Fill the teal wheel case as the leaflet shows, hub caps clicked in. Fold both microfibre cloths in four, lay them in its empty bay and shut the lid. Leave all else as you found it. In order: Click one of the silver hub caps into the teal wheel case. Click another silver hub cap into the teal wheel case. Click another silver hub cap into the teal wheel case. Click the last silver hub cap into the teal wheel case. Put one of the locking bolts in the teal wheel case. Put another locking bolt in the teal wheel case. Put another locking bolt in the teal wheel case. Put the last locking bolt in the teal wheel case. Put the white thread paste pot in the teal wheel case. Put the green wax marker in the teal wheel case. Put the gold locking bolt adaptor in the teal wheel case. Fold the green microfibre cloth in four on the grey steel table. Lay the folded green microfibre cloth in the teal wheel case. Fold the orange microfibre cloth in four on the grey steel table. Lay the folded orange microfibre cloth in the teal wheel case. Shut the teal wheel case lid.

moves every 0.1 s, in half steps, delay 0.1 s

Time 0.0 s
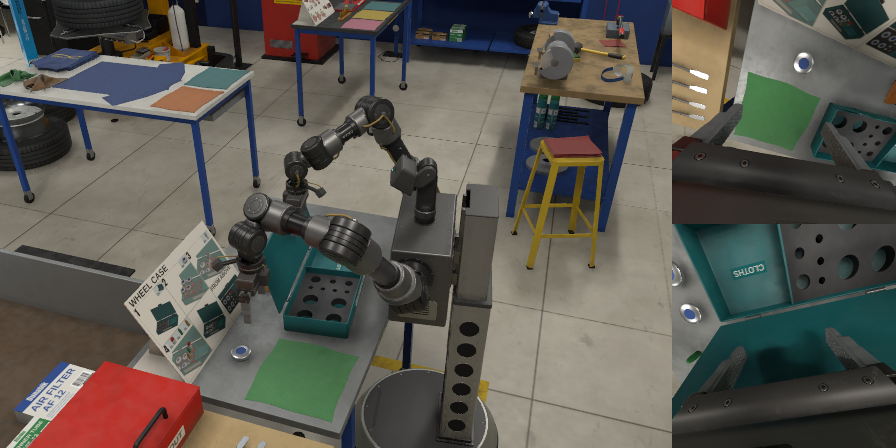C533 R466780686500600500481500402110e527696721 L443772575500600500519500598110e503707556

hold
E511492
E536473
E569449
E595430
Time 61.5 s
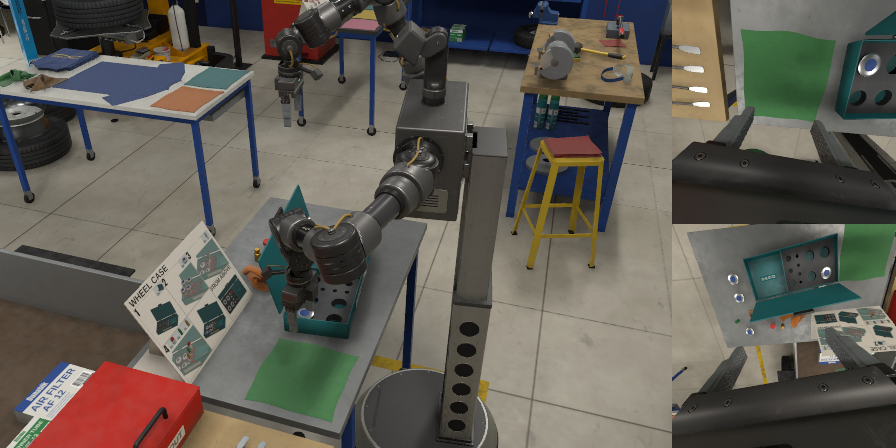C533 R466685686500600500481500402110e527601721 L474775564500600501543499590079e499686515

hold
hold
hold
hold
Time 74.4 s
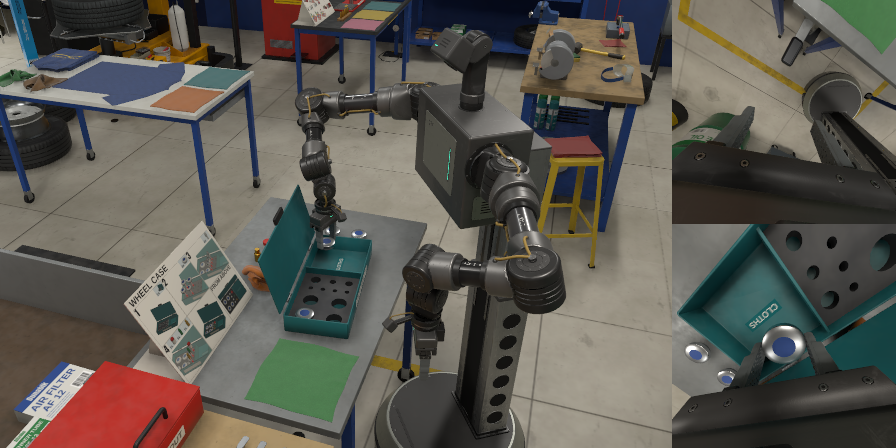C533 R487801687501600501441501419055e478700741 L548775524500600500502500600079e594686491

R480500397499478502500
R476500396499478502500
R476500397500482500500e491490395
R472502401498486499500e497488397
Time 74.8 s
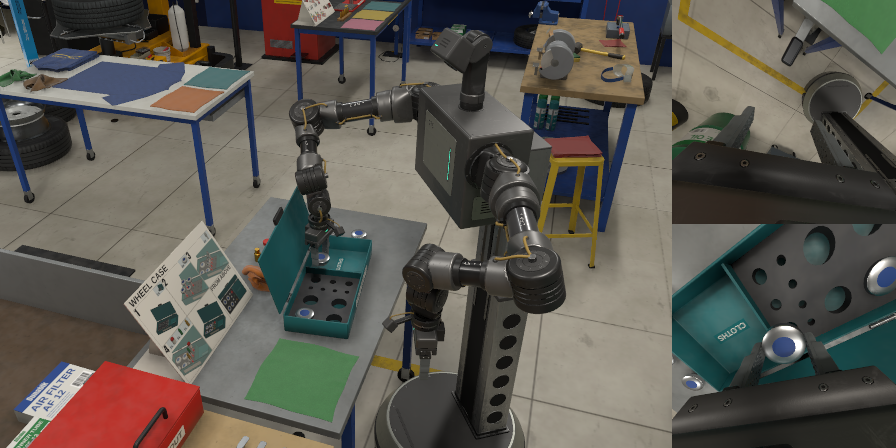C533 R483801668500600500453500412055e474701719 L548775524500600500502500600079e594686491

R468502407500490500500
R469504416500494500500
R473504435499496502500
R482504455
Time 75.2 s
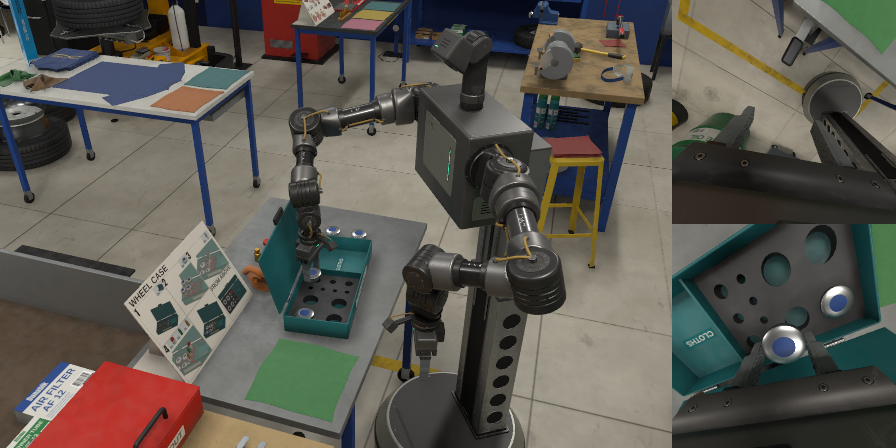C533 R476802646501600501460501408055e475700699 L548775523500600500502500600079e594686491

R491500478
hold
R500500500
R500500500
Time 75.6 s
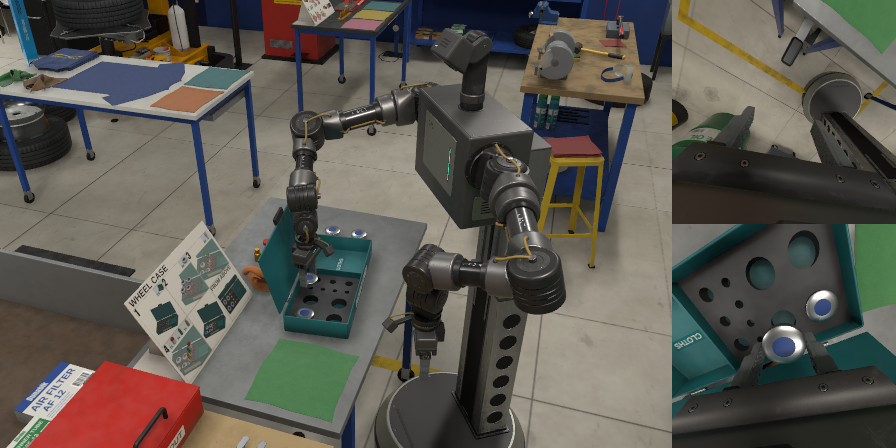C533 R474802642500600500461500408055e476700694 L548775524500600500502500600079e594686491

R500500500
R500506500
R502516501
R503530499
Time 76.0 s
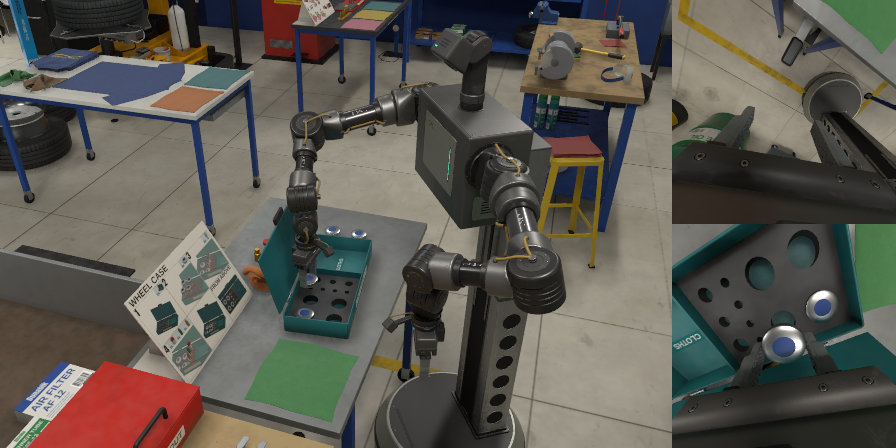C533 R474803642500600500461500408055e476701693 L548775524500600500502500600079e594686491

R503542499
R503550499
R503550499
R503544499
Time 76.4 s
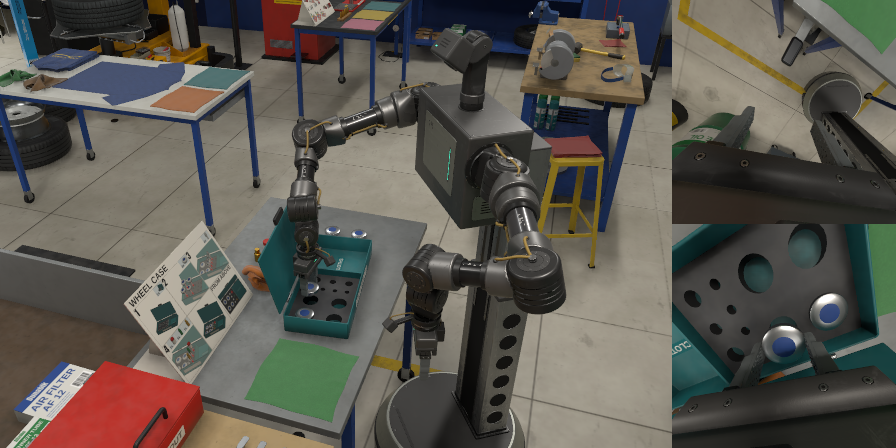C533 R475812642500600500461500408055e477706692 L548775524500600500502500600079e594686491

R502532501
R501518503
hold
hold
